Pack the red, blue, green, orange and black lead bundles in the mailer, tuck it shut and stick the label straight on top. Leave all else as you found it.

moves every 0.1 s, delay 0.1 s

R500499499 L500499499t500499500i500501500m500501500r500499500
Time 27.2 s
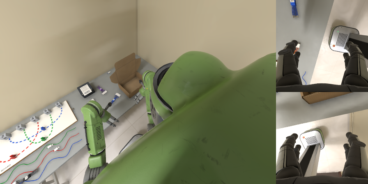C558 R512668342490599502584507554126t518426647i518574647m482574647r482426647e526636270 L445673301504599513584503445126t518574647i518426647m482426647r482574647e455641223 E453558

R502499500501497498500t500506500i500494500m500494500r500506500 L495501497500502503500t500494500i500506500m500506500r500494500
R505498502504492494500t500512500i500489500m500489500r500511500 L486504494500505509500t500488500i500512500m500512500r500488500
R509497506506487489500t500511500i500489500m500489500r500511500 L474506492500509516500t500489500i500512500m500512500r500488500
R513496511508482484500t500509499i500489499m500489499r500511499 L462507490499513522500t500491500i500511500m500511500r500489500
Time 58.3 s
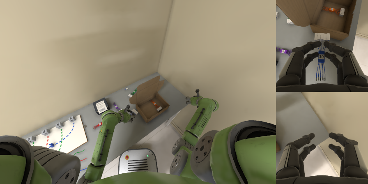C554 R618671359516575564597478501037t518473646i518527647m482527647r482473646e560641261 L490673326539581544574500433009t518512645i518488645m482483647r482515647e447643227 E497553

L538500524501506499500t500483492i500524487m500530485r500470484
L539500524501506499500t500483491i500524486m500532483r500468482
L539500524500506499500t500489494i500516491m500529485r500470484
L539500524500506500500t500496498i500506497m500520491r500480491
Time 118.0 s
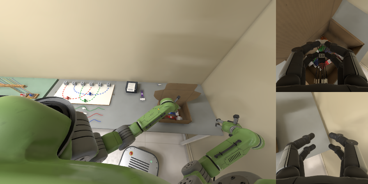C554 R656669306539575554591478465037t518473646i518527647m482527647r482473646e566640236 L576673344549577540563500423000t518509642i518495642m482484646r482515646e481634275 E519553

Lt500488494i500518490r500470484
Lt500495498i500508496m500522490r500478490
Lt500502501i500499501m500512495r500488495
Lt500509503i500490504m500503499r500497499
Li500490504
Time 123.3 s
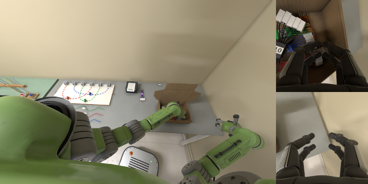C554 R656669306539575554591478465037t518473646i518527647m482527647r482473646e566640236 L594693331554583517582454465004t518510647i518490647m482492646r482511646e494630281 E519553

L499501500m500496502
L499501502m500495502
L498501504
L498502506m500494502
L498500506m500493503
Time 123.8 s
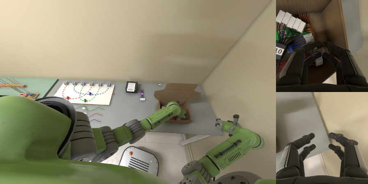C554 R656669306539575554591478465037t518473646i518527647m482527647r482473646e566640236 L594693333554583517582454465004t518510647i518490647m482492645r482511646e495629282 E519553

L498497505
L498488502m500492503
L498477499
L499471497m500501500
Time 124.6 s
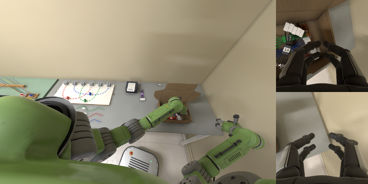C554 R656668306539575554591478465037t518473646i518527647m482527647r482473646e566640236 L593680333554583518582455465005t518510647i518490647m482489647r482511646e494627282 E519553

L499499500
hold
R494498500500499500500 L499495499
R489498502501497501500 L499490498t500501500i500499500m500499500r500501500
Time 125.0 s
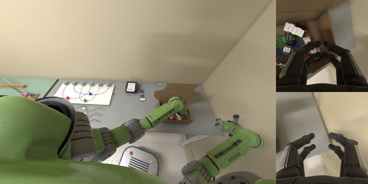C554 R656669306539575554591478465037t518473646i518527647m482527647r482473646e565640236 L593680333553583517582455465005t518510647i518490647m482489647r482511646e494627282 E519553

R481497505501495503500 L498483497t500507500i500493500m500493500r500507500
R472496507502492504500 L498477496t500512500i500488500m500488500r500512500
R463496510502490505500 L499468495t500515500i500485500m500485500r500515500
R456496512502488507500 L499460494
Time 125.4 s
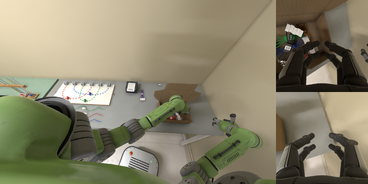C554 R646668309530575558595483473037t518473646i518527647m482527647r482473646e562640234 L593672332554583518582454465020t518519647i518482647m482482647r482518646e493625281 E519553

R452495513503486508500 L498455493e504492500
R451495513503486508500 L498455493
R457495512502488507500 L499460494
R463496510502489506500 L499467495
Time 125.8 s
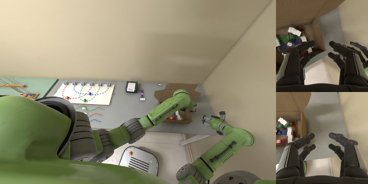C554 R626666315510576565599494492037t518473646i518527647m482527647r482473646e557639232 L593653330554582518582454465037t518527647i518474647m482473647r482527646e495621281 E519553

R472498508502491505500 L499477497
R481498505501494503500 L499484498
R489498503501497502500 L499491499
L499496499
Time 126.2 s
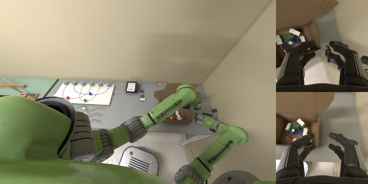C554 R615665318499575567600499502037t518473646i518527647m482527647r482473646e556639231 L593644328554583518582454465037t518527647i518473647m482473647r482527646e496618281 E519553

hold
hold
hold
hold
B499499501
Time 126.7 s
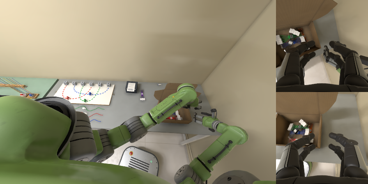C554 R614665318498574567600500503037t518473646i518527647m482527647r482473646e556639231 L593643328554583517582454465037t518527647i518473647m482473647r482527646e496618281 E519553

B497493504
B493484509
B489474515
B485464520
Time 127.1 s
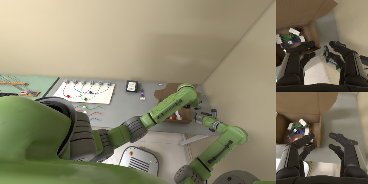C554 R615665317498574567600500503037t518473646i518527647m482527647r482473646e558639230 L594643327554582517581454465037t518527647i518473647m482473647r482527646e498618279 E519553

B482457524
B479451528
B478447531
B478445532
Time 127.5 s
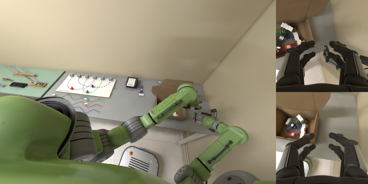C554 R614665318498574567600500503037t518473646i518527647m482527647r482473646e556639232 L593643328554583517582454465037t518527647i518473647m482473647r482527646e497618282 E519553

B478446531
B479449530
B480452528
B483458524
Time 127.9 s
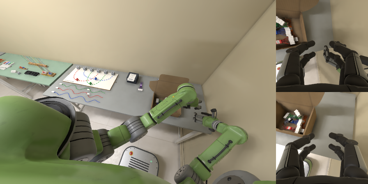C553 R614665318498574567600500503037t518473646i518527647m482527647r482473646e555639232 L593643329553583517582455465037t518527647i518473647m482473647r482527646e496618282 E519553

B486466520
B489474515
B493484510
B497494504
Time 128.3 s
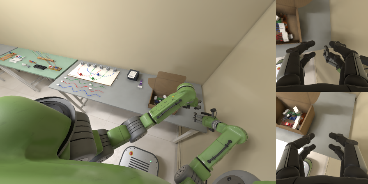C553 R613665319498574567600501503037t518473646i518527647m482527647r482473646e554639233 L592643329553583518582455465037t518527647i518473647m482473647r482527646e495618283 E519553

hold
hold
hold
L501499497
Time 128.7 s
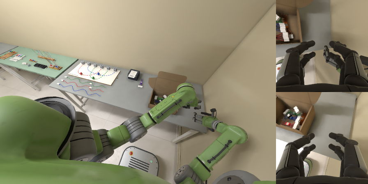C554 R614665318498574567600500503037t518473646i518527647m482527647r482473646e556639231 L593643328554583517582454465037t518527647i518473647m482473647r482527646e497618281 E519553

hold
hold
hold
hold
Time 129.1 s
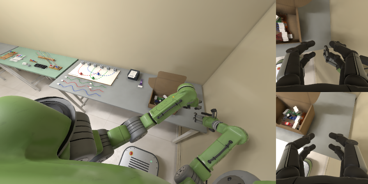C554 R614665318498574567600500503037t518473646i518527647m482527647r482473646e555639232 L593643328554583517582455465037t518527647i518473647m482473647r482527646e496618282 E519553

hold
R499501499 L498501499
R499507499e501507500 L499507499e501507500
R499514499e501516501 L500514499e501515501
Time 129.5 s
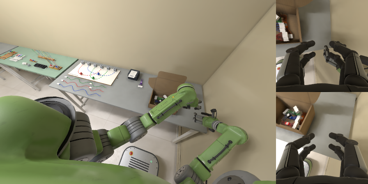C554 R615666318498574567600500503037t518473646i518527647m482527647r482473646e556639231 L593644328554583517582454465037t518527647i518473647m482473647r482527646e497618281 E519553

R499521499e500521500 L500520499e501521500
R499525500e500522500 L499525499e499523500
R499523500e500522500 L498524500e499522500
R499521500e500521500 L498521500e500521500
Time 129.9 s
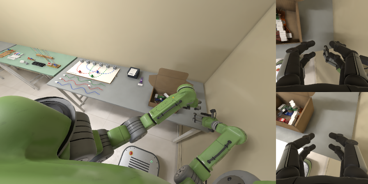C554 R614667318498574567600500503037t518473646i518527647m482527647r482473646e555639231 L593645328553583517582455465037t518527647i518473647m482473647r482527646e496618281 E519553

R499519499e500520500 L499519499e501520500
R499519499e500520500 L499519499e501520500
R499518499e501520501 L499518499e501520501
R499517499e501520501 L499516500e501519501
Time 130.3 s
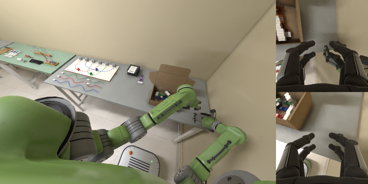C554 R614667318498574567600500503037t518473646i518527647m482527647r482473646e556639231 L593645328554583517582454465037t518527647i518473647m482473647r482527646e496619281 E519553

R499512500e502519501 L499513500e501517501
R499505500e501512501 L498506499e501510501
hold
hold
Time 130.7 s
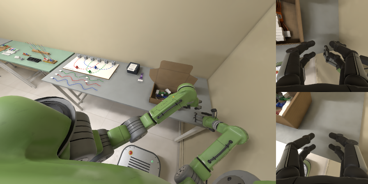C554 R614665318498574567600500503037t518473646i518527647m482527647r482473646e556639231 L593643328554583517582454465037t518527647i518473647m482473647r482527646e496618281 E519553

hold
hold
R499497502500498500500 L495497503501502500500
R499493505500496499500t500502500i500497500m500497500r500503500 L489492507502504500500t500497500i500503500m500503500r500498500
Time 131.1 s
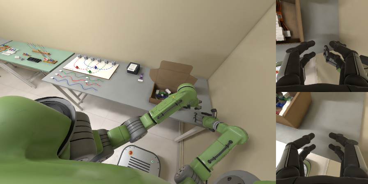C554 R614665318497574567600500504037t518473646i518527647m482527647r482473646e556639232 L593643329554583517581455463037t518527647i518473647m482473647r482527646e496618282 E519553

R499486509499493498500i500496499m500496499r500504499 L480485512504508501500t500497499i500504499m500505499r500496499
R499480514498490498500t500510497i500486496m500486496r500514496 L472479516506511501500t500490497i500515496m500515496r500486496
R500473519498486498500t500501500i500499500m500499500r500501500 L466475521507513501500t500499500i500501500m500501500r500499500
R500468522498483497500t500508498i500489497m500489497r500511497 L463472524508515502500t500492498i500510497m500510497r500490498
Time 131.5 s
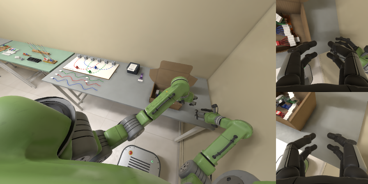C554 R615656324489576564598498519022t518480645i518518644m482519644r482481644e565636239 L582635336555582516575459448021t518520645i518482645m482483645r482518644e491617284 E519553

R500466522498483497500t500497502i500505502m500504502r500496502 L463473524508515502500t500503502i500495502m500494502r500505502
R500466521498484497500 L464475523508515502500
R500465521498484496500 L462475525508515503500
R498464521498484496500m500503501 L461475528508515504500i500497501
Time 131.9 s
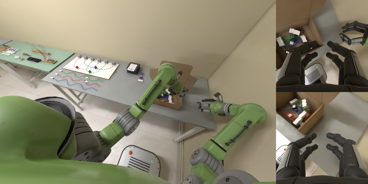C554 R614642334478579558590494544029t518477647i518522646m482522646r482478646e577626251 L565623346556582513561470427028t518522647i518479646m482478646r482522646e486613290 E519553

R498463520498484496500 L461477530507516504500m500499500e494485525
R499464520498484496500 L461479531507516505500
R499465521497484495500 L461479532507516505500
R498467522497484495500 L461479531507515505500
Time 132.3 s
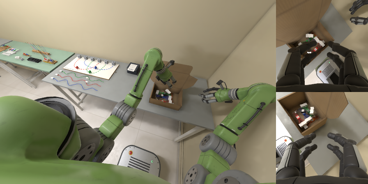C554 R614627343470583548576491565030t518477647i518523646m482522646r482478646e586611264 L549615360553584509543482412029t518523647i518478647m482477647r482523646e482606300 E519553

R498471526498485495500e516470533 L461478531507515505500
R498479530499485495500e514473534 L460479531508516505500e496486515
R497488538499484494500e507486519 L463482531508516505500e490474524
R497495543500484493500 L467486532507515505500e490470523
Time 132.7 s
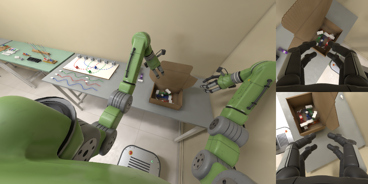C554 R613618357466586538557487581030t518477647i518523646m482522647r482478646e592598278 L532606374549587506521495402029t518523647i518478647m482477647r482523646e478595310 E519553

R497499541499486494500 L475495531507515504500e493476520
R497501534500489495500 L483506531507515503500
R498501523501492496500 L491516533508515502500
R499501513501496497500 L497522534509515501500
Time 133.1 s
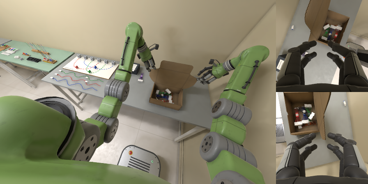C554 R613618371465589530540485591030t518477647i518523646m482523647r482478646e594587291 L524607388546589504497506400029t518523647i518478647m482477647r482523646e476588320 E519553

R500501504501499498500 L500524532508514501500
L501522528507512501500
R499499499 L501517519506508501500
L500510511504505500500
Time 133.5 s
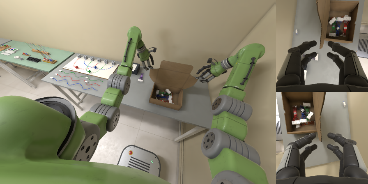C554 R613618373467589530539484591030t518477647i518523646m482523647r482478646e594587292 L524617401545589504479515403029t518523647i518478647m482477647r482523646e476588328 E519553

L500504504
L499501500502500500500
hold
L500499498500500500500
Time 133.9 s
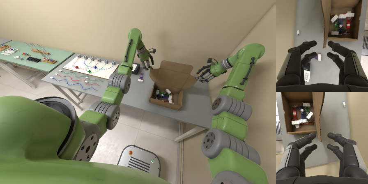C554 R613618373467589530539484591030t518477647i518523646m482523647r482478646e594587292 L524618402545589505477517404029t518523647i518478647m482477647r482523646e477589329 E519553

hold
R499499498
hold
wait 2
R498499497
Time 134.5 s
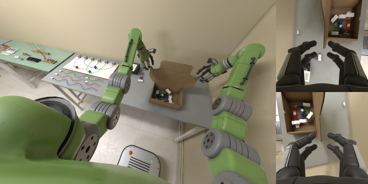C554 R613618373467589530539484591030t518477647i518523646m482523647r482478646e594587292 L524618402545589504477516404029t518523647i518478647m482477647r482523646e477589329 E519553

L499500498
hold
R499498498 L499499498
hold
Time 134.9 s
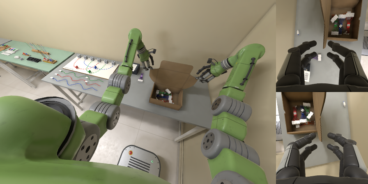C554 R613618373467589530539484591030t518477647i518523646m482523647r482478646e594587292 L524618402545589504477516404029t518523647i518478647m482477647r482523646e477589329 E519553

R498501499 L500501498
R497505500501499500500 L502505497
R494511501 L505511495
R491518501 L508518494501499500500
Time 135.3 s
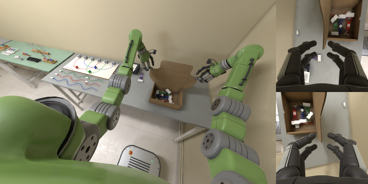C554 R612621373466589531538483591030t518477647i518523646m482523647r482478646e593589292 L526621401545589504477516404029t518523647i518478647m482477647r482523646e477591328 E519553

R489522502t500506500i500496500m500495500r500504500 L510522494t500494500i500505500m500505500r500496501
R489521502 L510522495
R492516501t500506500i500496500m500495500r500504500 L507517496t500494500i500505500m500505500r500495500
R494510500t500504500i500496500m500495500r500504500e498503501 L504510497t500497500i500505500m500505500r500494500e502508501
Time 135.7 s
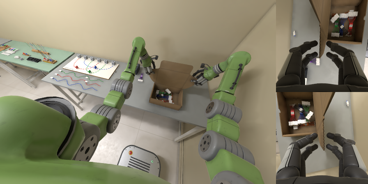C554 R608630375466589531538483591021t518483647i518519646m482518647r482481646e590595291 L530630400545589505478517404019t518517647i518482647m482481647r482520647e479597326 E519553

R496504499t500501500i500498500m500499500r500501500e499501501 L501504498t500495498i500506498m500506498r500493498
Rt500505498i500493498m500493498r500507498e500500501 Lt500499500i500502500m500502500r500498500
Rt500501500i500498500m500499500r500501500 Lm500501500r500499500
Rt500504499i500496499m500495499r500505499
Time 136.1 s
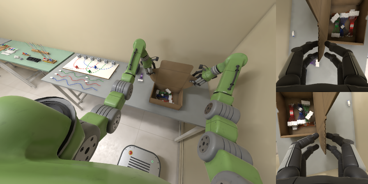C554 R607631375466589531538483591012t518487646i518514645m482513646r482485645e590595291 L530631400545589505478517404013t518515646i518485646m482485646r482515646e479598326 E519553

Rt500507498i500491497m500490497r500509497 Lt500495500i500504500m500504500r500496500
Rt500504501i500497501m500497501r500503501 Li500505500r500495500
Rt500503501m500498501r500501501 Lt500495500i500505500m500504500r500495500
Rt500497501i500500502m500504501r500500502 Lt500495500i500505500m500504500r500495500
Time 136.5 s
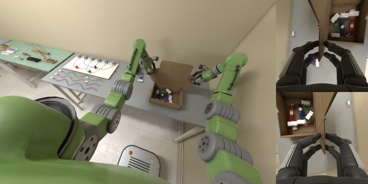C554 R607631375466589531538483591004t518491647i518511646m482510646r482489646e590595291 L530631400545589505478517404005t518510647i518489647m482488646r482511647e479598326 E519553

Ri500497501m500503501r500503501 Lt500495500i500505500m500504500r500495500
Rt500497500i500495500 Lt500495500i500505500m500504500r500495500
Ri500495500r500504500 Lt500500499i500500499m500504500r500495500
Ri500498499m500499499 Lt500493496i500509495m500508496r500492496
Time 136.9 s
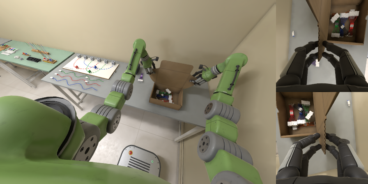C554 R607631375466589531538483591005t518488646i518509647m482512647r482491647e590595291 L530631400545589505478517404001t518508647i518491647m482491647r482508647e479598326 E519553

Rt500507497i500490495m500489495r500510495 Lt500487493i500519490m500517491r500483491
Rt500513494i500481490m500481491r500518490 Lt500482491i500525487m500523487r500477486
Rt500516492i500476486m500477488r500523486
Rm500479489r500522487
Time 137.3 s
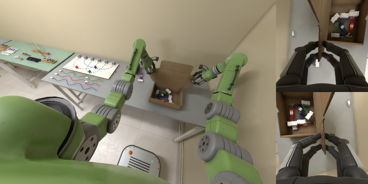C554 R607631375466589531538483591000t518492645i518506646m482508645r482494645e590595291 L530631400545589505477517404000t518506646i518493646m482492646r482506646e479598326 E519553

R498499497500502500500t500512494i500478488r500522488 L499499497500498500500r500479488
R498499496499506500500 L498499495499493500500
R497498494499511501500 L498499494498489500500
R495498492498515501500 L498498492498485500500
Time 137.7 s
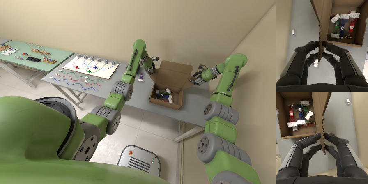C554 R607631374469589532546485587000t518492645i518506645m482508645r482494645e588598289 L530631398545589508487515402000t518506646i518493646m482492646r482506646e479600324 E519553

R495498492498517501500 L499498491498483501500
R494499493498517501500 L499499491498483501500
R494499493498517502500 L500499491498483500500
R494499494498517502500 L501499492497482500500
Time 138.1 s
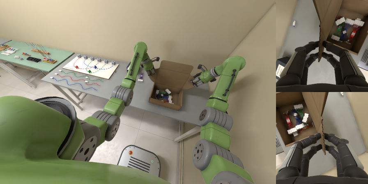C554 R605631371476590537567488573000t518492645i518505645m482508645r482495645e585603286 L530631396541590516512512401000t518506646i518493646m482492646r482505646e479604318 E519553

R493499494498517502500e491512495 L502499492497482499500e503500496
R492499495498518502500e496507499 L502499491498482499500e503507491
R492499495499518502500e490509495 L502499491498482499500e504509491
R492498495499517502500e490508494 L503499492498483499500
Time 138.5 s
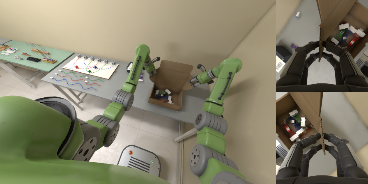C554 R603630369484590540585492553000t518492645i518505645m482508645r482495645e581608283 L530630393536590523538508408000t518506646i518493646m482492646r482505646e481607313 E519553

R491499496499517502500e491506496 L504499492498483499500
R491499497499517502500t500513494i500480489r500520489e491506497 L505499492497483499500
R491499497499517502500 L505500492498483498500
R491499498499518503500 L506500492498483498500
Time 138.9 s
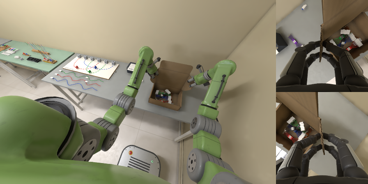C554 R600631368492591541596495529000t518492645i518505645m482508645r482495645e576611280 L532631390531591529561505421000t518506646i518493646m482492646r482505646e482609309 E519553

R491499498500518503500 L506499493498483498500
R491499498500517502500 L506499493498483498500
R490499499500517502500 L506499494498482498500
R490499500500517502500 L507499494499482498500
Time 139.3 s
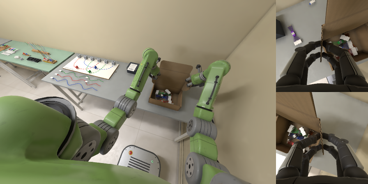C554 R597631367500591542600499502000t518492645i518505645m482508645r482494645e572613279 L534631388524591534580501440000t518506646i518493646m482492646r482505646e485609306 E519553

R491499500500517501500 L507499495500483499500
R491499501500517501500 L507499495500483500500
R490499501500517500500 L508499495500483500500
R491499502500517500500 L508499496500483500500e512497499
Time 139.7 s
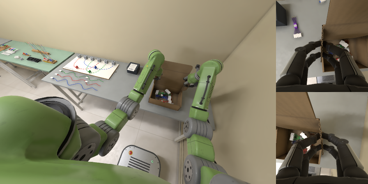C554 R594631368510591540597500476000t518492645i518505645m482508645r482494645e568613279 L537631386515591539593500463000t518506646i518493646m482492646r482505646e488609304 E519553

R492499502501516500500 L507499497500484500500e512497500
R493499502500513500500 L506499497500487500500e510496501
R494500499502509499500 L504500496502492499500e505501496
R494502495506503498500e496504498 L500502493505497498500e498512490
